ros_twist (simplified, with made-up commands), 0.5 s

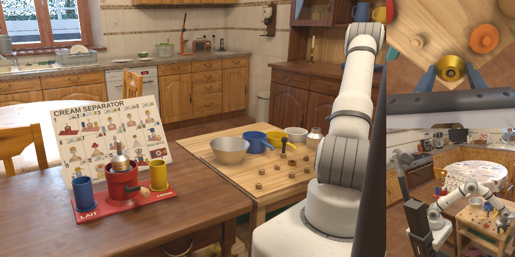R 303 -542 31, 0 1 -100, 63 -78 -1, 56. Base. Camera -256 676 582, 75 -57 -33, -61 -79 -3

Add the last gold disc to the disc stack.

twist: {linear: {x: 0.068, y: 0.172, z: 0.075}, angular: {x: 0.00, y: 0.00, z: 0.00}}
gripper: {position: 0.049}
cmd_vel: {linear: {x: 0.000, y: 0.000}, angular: {z: 0.000}}
